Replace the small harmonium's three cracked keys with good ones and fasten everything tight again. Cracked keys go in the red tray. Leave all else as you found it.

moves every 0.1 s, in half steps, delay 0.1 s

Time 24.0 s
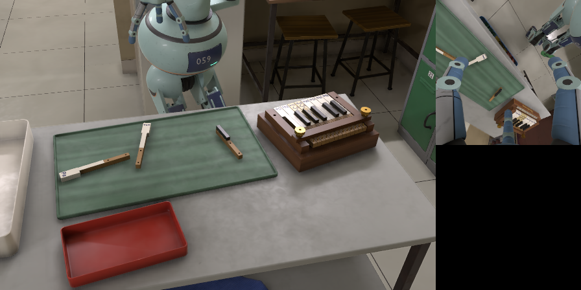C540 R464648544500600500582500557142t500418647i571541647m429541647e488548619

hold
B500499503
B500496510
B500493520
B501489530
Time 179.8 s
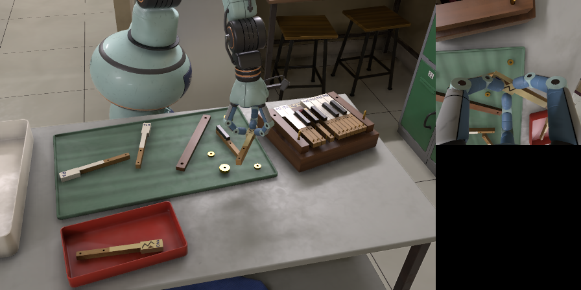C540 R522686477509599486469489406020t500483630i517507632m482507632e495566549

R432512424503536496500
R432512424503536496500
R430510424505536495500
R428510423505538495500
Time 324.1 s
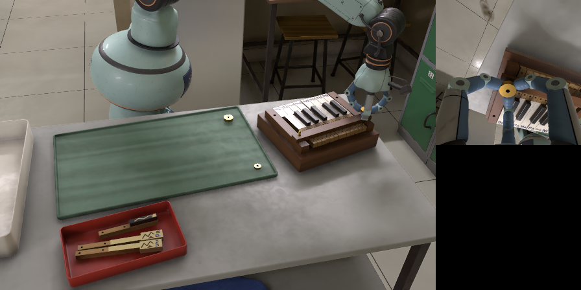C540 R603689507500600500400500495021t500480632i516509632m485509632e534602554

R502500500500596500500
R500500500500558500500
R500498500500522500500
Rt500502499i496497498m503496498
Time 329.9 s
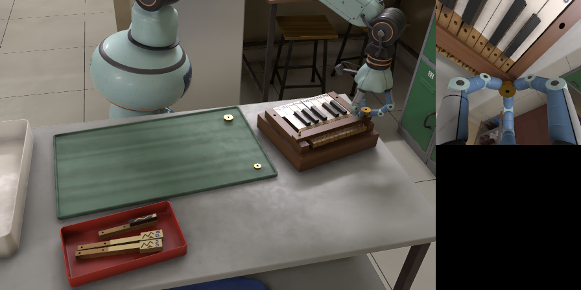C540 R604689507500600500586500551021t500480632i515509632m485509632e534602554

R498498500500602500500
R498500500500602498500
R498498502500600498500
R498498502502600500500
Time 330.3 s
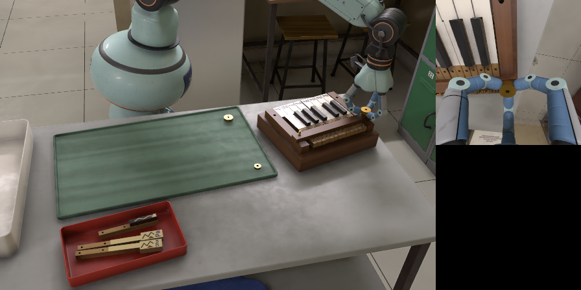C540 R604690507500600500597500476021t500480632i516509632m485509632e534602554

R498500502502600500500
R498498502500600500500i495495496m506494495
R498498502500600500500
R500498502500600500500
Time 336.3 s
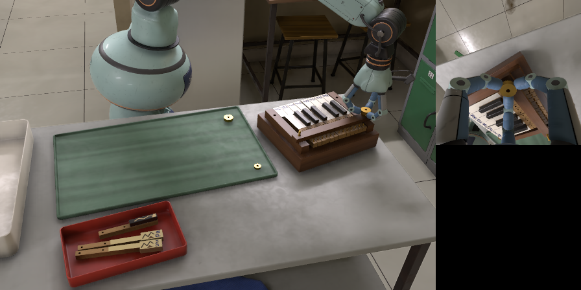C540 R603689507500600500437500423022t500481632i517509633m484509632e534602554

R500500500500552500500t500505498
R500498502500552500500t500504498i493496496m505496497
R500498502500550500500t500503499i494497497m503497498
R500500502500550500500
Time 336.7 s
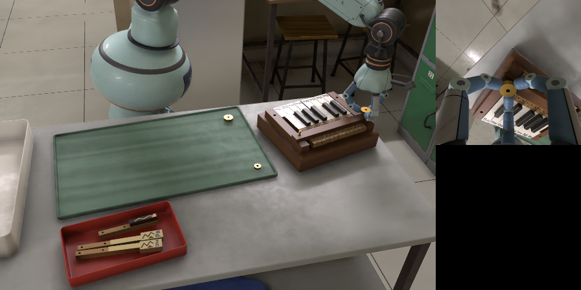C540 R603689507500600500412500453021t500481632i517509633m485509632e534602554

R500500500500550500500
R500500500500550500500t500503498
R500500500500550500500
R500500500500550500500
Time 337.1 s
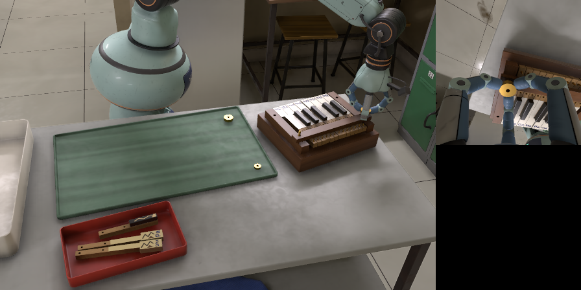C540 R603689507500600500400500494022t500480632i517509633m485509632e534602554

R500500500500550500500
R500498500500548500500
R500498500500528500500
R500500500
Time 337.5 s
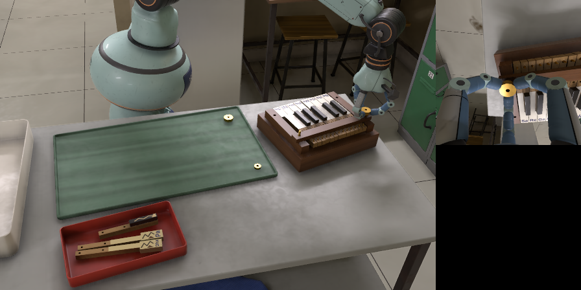C540 R603689507500600500404500527022t500480632i517508633m485509632e534601554

Rt500504498i493498497m503495497
Rt500505498i492498496m504494497
Rt500504498i494498497m503496497
Rt500501499i498499499m501499499
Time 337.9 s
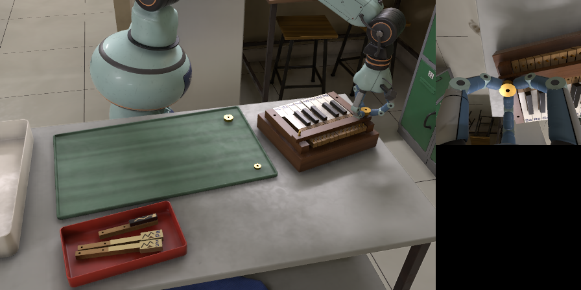C540 R603689507500600500405500530021t500480632i517508633m485509632e534601554

R500500500500498500500t500499500i501500500m499501500
R500500500500494500500t500497500i503502500m497502500
R500500500500486500500t500497500i503502500
R500500500500462500500
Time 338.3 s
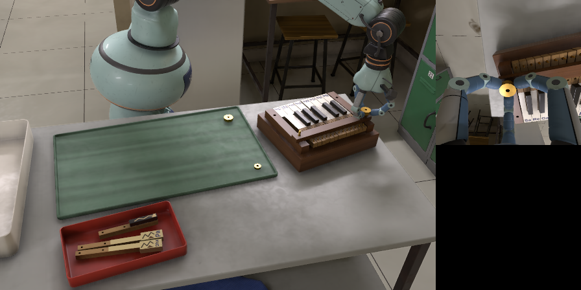C540 R603689507500600500404500527026t500478632i519509633m483511632e534601554

R500500500500440500500m498501500
R500500500500432500500i500501500
R500500500500434500500i500501500
R500500500500460500500i500501500m499500501
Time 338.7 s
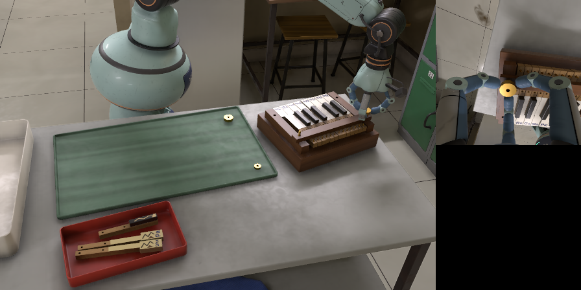C540 R603689507500600500401500489030t500477632i521510633m481512632e534602554

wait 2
R500500500500500500500
hold
Rt500505500i495498500m504497500
hold
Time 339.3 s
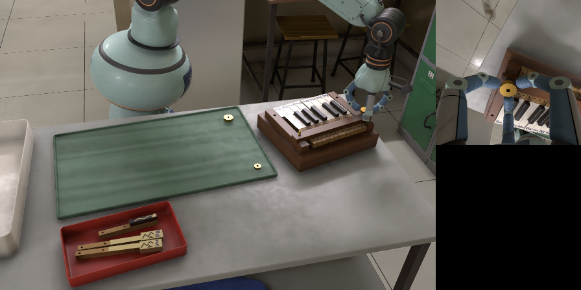C540 R603689507500600500404500471031t500476632i520511633m480512633e534602554

Rt500505500i495498500m505497500
Rt500499500i499500500m505497500
Rt500500499i497498498m502499498
Rt500503498i494497496m504498496
Rt500504498i493496496m505497496
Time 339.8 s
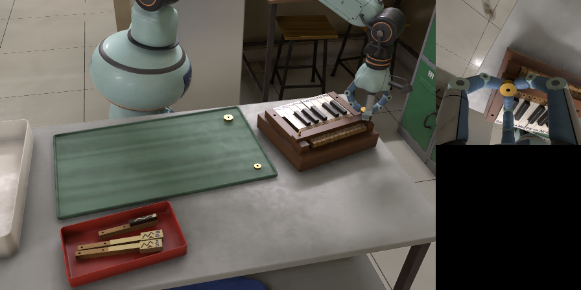C540 R603689507500600500404500471023t500479633i517510633m484509633e534602554

hold
R500498500500504500500
R500498500500508500500
R500500500500518500500
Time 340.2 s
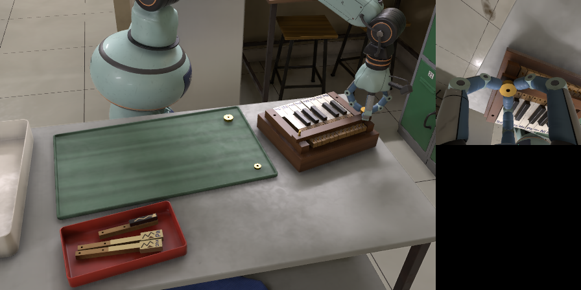C540 R603689507500600500404500473022t500480632i516509633m484509632e534602554

R500500500500532500500
R500498500500542500500t500504498i494497496m505497497
R500498500500544500500i493497496
R500500500500544500500t500505497i492497495m506496496
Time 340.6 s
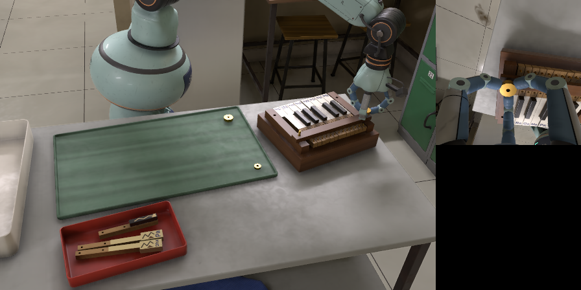C540 R603689507500600500400500502022t500480632i517508633m485509632e534601554

R500500500500544500500i491497495m506495496
R500498500500532500500
R498498500500516500500m505495496
hold
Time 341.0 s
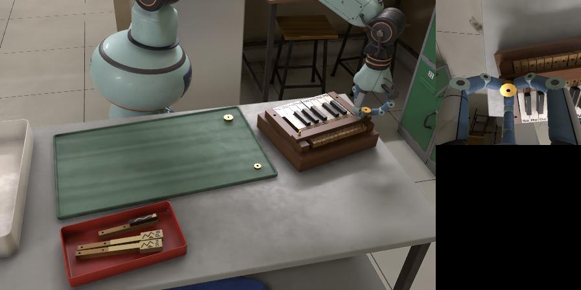C540 R603689507500600500403500526021t500480632i517508633m485509632e534601554

hold
Rt500504498i493498496m503496497
Rt500501499i497499499m501499499
Rt500499500i501501500m499501500
Rt500497500i503502500m497502500
Rt500495500i504503500m496502500
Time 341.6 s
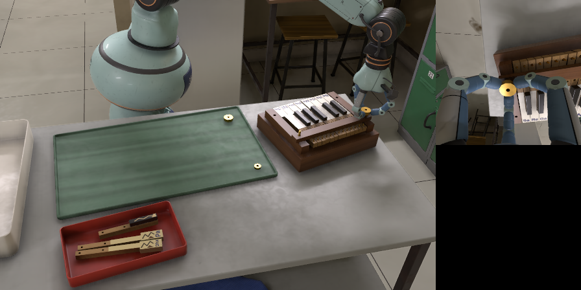C540 R603689507500600500403500526025t500478633i519508633m484510632e534601554

R500500500t500493501i505505500m493503500
Rt500496500
Rt500499500i502503500
hold
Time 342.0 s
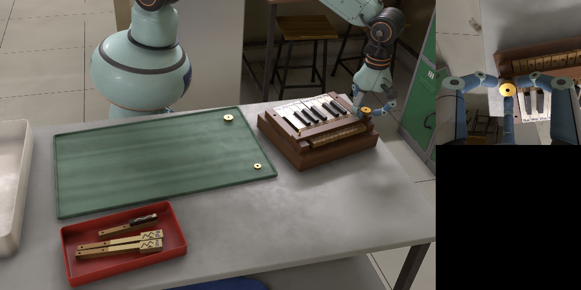C540 R603689507500600500403500526037t500472633i523513633m478513632e534601554

Rt500501500
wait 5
R500502500
hold
hold
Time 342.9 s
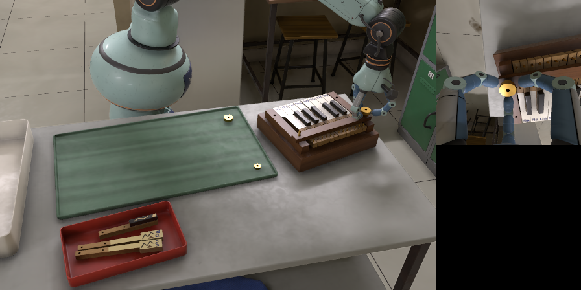C540 R603690507500600500403500526037t500473633i523513633m477513633e534601554

hold
R500488500500490500500
R500476500500480500500
R494470497500472500500
R487472494500466500500
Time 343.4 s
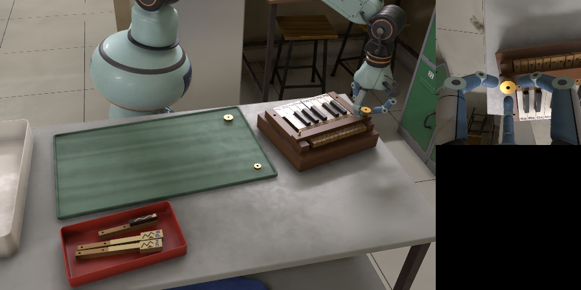C540 R603686507500600500401500516037t500473633i523513633m477513633e533599554

R469478488500464500500
R454486482500464500500
R445494476500464500500
R439498473500464500500
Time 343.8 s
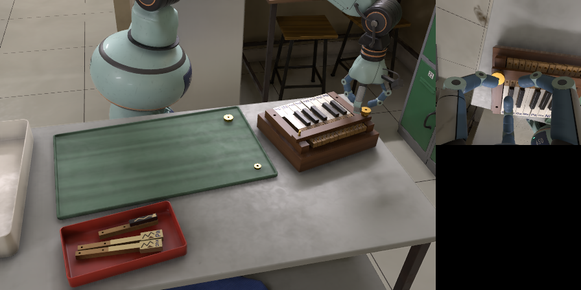C540 R597682505500600500400500492037t500473633i523513633m477513633e530593554

R439500473500464502500
R439500475500464502500
R439500475500464500500
R441500476500464500500
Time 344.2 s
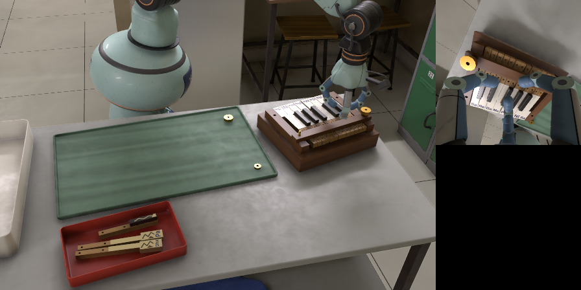C540 R583682499500600500407500464037t500473633i523513633m477513633e523586553

R439500473500462500500
R439500473500464500500
R439500473500464502500
R439500475500464502500
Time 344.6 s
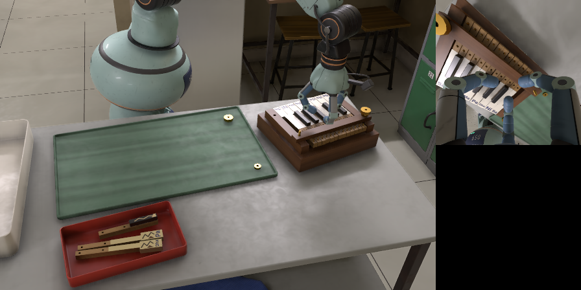C540 R568682493501600500422501437037t500473633i523513633m477513633e515579550

R439500473500464500500
R441500474500464500500
R443502476500464502500
R445506476500464502500
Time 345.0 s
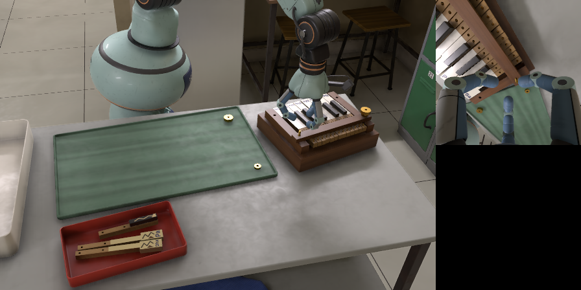C540 R556682488501600500440501420037t500473633i523513633m477513633e511576549

R445516476500462500500
R446526479500462500500
R454540482500464500500
R462550483500464500500
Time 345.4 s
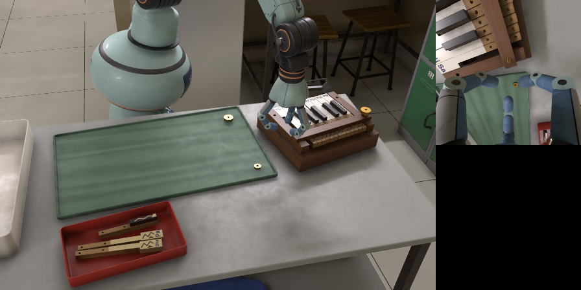C540 R543686482500600500468500405037t500473633i523513633m477513633e506576544

R468556485498464502500
R472554486498466502500
R477546491500470500500
R483534494500476500500
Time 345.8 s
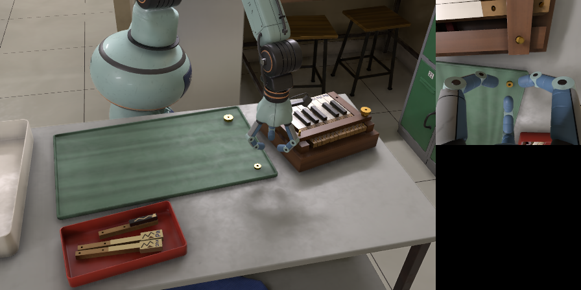C540 R536698479500600500494500400037t500473633i523513633m477513633e506581539

R490520497500486500500
hold
hold
hold
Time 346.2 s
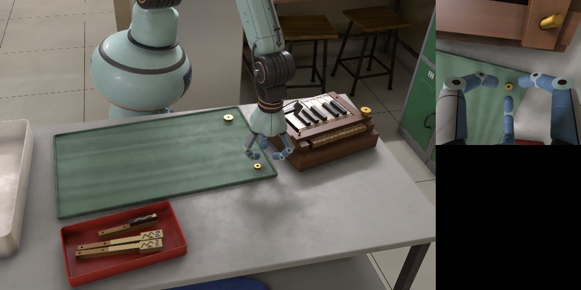C540 R534702478500600500503500400037t500473633i523513633m477513633e506582538

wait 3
R487514490t500505500i495497499m504497500
R476528483
R478532485i495497500m504498500
R485528490t500499499i499500499m501500499
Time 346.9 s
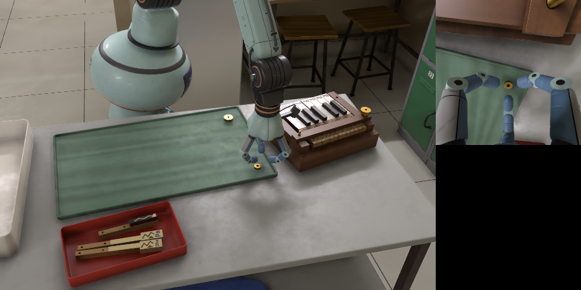C540 R532705476500600500502500400031t500477633i520512633m479512633e505584536

R493522495t500502499i496498498m504498498
R496516497t500499499i498499499m501499499
R498508500t500503499i495497498m505497498
R500502500t500499501i501501501m499501501
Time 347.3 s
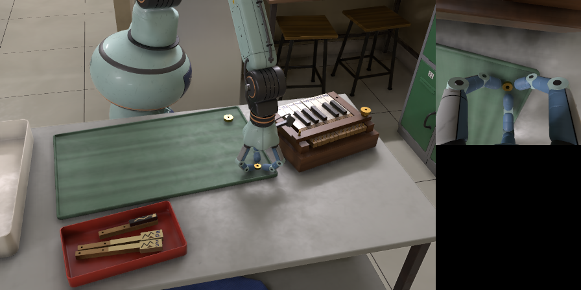C540 R530710475500600500502500400025t500478632i516510631m483510631e505587533

Rt500503499i498499499m503498499
Rt500499501i502501502m498501502
Rt500505501i497498502m503498502
hold
Rt500505500i496498500m504498500
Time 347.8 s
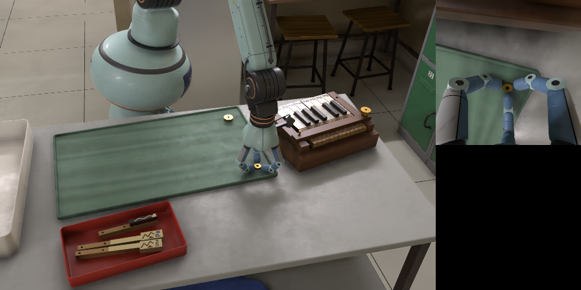C540 R530710475500600500502500400020t500481633i515509633m484509633e505587533

Rt500505500i495497500m505497500
Rt500504500i495497500m505497500
Rt500499500i499499499m501499499
Rt500501498i497498496m504498496
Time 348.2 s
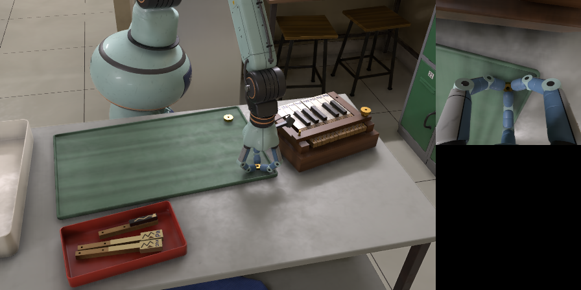C540 R530710475500600500503500400012t500485633i512507634m488507634e505587533

Rt500502497i496498495m505497495
Rt500504498i495498497m505497497
hold
Rt500504498
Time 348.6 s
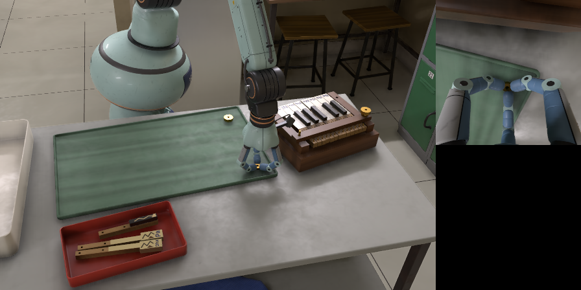C540 R530710475500600500503500400012t500485633i511506632m488507632e505587533

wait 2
R500494500500496500500
R500486500500494500500
R500474500500492500500
R504464503500488500500
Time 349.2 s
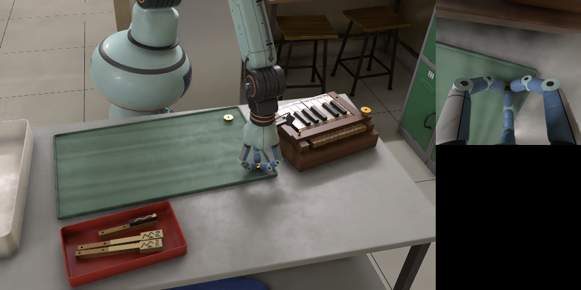C540 R530708475500600500505500400011t500485632i511507632m488507633e505586534

R515450506500484500500
R529436510500480500500
R542428514500478500500
R552428517500478500500i497497498m504497497
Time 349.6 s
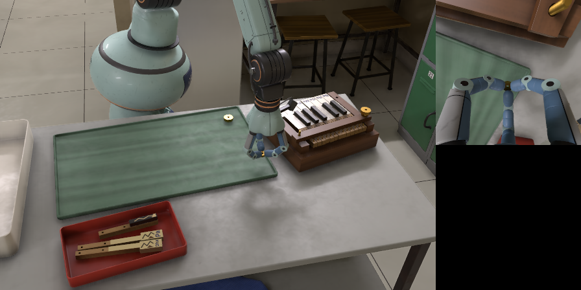C540 R533698476500600500517500401011t500485632i511507632m488507633e504580539

R560432520500478500500
R564444521500480500500
R566466521500482500500
R562488519502484500500
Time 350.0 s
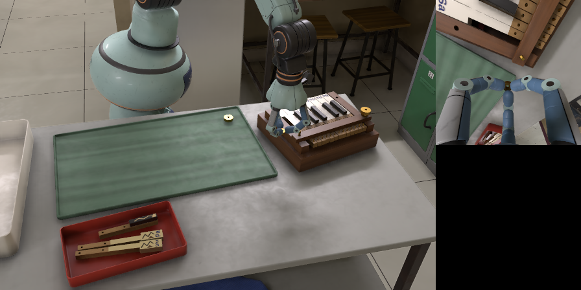C540 R546683480500600499533499406011t500485632i511506632m489507633e507576545

R544504514502486500500
R527512510500490500500
hold
R502502500500498498500
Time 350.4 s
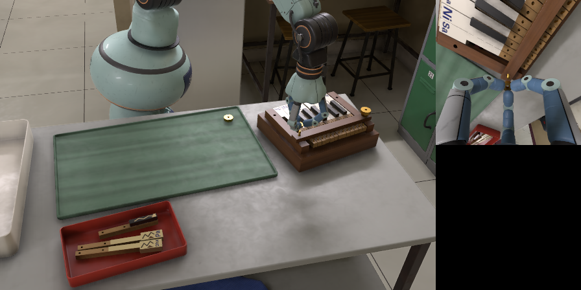C540 R556683484500600500543500409011t500485632i511506632m489507633e511579547

hold
hold
hold
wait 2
R500510500
